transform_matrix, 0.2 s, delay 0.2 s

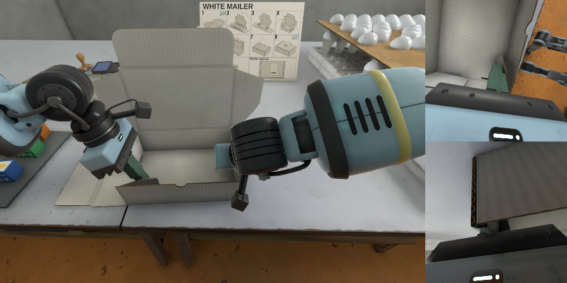R 559 -16 781, 56 9 -82, -16 99 0, 9. L 468 183 807, -4 -35 -94, -98 -17 10, 0. Base. Head 6 44. Camera 244 8 1148, 72 8 -69, 10 -99 0
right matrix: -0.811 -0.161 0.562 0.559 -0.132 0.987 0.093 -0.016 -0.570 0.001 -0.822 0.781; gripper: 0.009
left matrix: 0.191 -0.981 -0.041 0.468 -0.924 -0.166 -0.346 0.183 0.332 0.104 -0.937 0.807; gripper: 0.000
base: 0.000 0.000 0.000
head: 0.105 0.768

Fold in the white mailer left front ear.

right matrix: -0.805 -0.161 0.571 0.559 -0.131 0.987 0.094 -0.017 -0.578 0.001 -0.816 0.777; gripper: 0.000
left matrix: 0.210 -0.974 -0.089 0.454 -0.919 -0.165 -0.358 0.168 0.334 0.157 -0.929 0.806
